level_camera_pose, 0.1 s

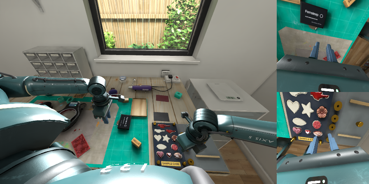R 205 473 173, 1 100 -1, 94 0 34, 34. L -160 436 304, -2 100 -2, -9 -2 -100, 24. Base. Head 28 40. Camera 548, 0 64 77, 100 0 0
R551618293501600499594500534034 L460609326498600498491498400024 B500500500 E500500

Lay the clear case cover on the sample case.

R562617298501600499598500521034 E499500
